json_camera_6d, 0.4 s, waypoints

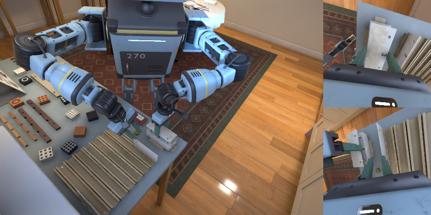R -107 110 804, 46 62 64, -58 75 -31, 24. L 0 99 864, -11 72 69, -62 49 -62, 57. Base. Camera 767, 8 -70 -71
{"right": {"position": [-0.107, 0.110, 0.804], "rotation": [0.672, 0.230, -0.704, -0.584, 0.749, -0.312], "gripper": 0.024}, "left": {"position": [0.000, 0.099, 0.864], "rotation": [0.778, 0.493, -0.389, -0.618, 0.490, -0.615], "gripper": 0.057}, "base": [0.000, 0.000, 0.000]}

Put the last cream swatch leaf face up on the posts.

{"right": {"position": [-0.102, 0.122, 0.809], "rotation": [0.683, 0.068, -0.727, -0.618, 0.585, -0.526], "gripper": 0.024}, "left": {"position": [0.004, 0.104, 0.872], "rotation": [0.777, 0.492, -0.393, -0.624, 0.518, -0.585], "gripper": 0.051}, "base": [0.000, 0.000, 0.000]}
